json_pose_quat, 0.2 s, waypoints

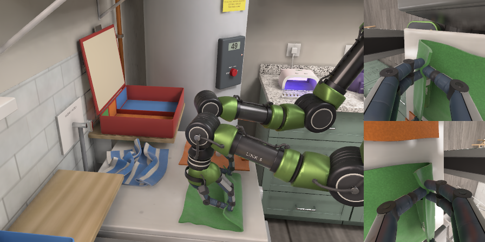R 522 -81 52, -57 0 -82, -82 0 57, 0, tips 0 -5 142, 12 8 145, -12 8 145. L 524 88 54, -57 0 -82, 82 -1 -57, 0, tips 0 5 145, 12 -8 147, -12 -7 147. Base. Camera 561 791 628, 11 -90 -42, -99 -13 1
{"right": {"position": [0.522, -0.081, 0.052], "rotation": [0.214, 0.673, -0.675, -0.212], "gripper": 0.000, "thumb": [0.000, -0.005, 0.142], "index": [0.012, 0.008, 0.145], "middle": [-0.012, 0.008, 0.145]}, "left": {"position": [0.524, 0.088, 0.054], "rotation": [0.212, -0.676, -0.672, 0.213], "gripper": 0.000, "thumb": [0.000, 0.005, 0.145], "index": [0.012, -0.008, 0.147], "middle": [-0.012, -0.007, 0.147]}, "base": [0.000, 0.000, 0.000]}

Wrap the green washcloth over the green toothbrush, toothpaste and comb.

{"right": {"position": [0.525, -0.082, 0.049], "rotation": [0.224, 0.670, -0.672, -0.224], "thumb": [0.000, 0.003, 0.138], "index": [0.012, 0.000, 0.142], "middle": [-0.012, -0.001, 0.141]}, "left": {"position": [0.526, 0.088, 0.049], "rotation": [0.222, -0.673, -0.669, 0.222], "thumb": [0.000, -0.011, 0.137], "index": [0.012, 0.006, 0.141], "middle": [-0.012, 0.007, 0.141]}}
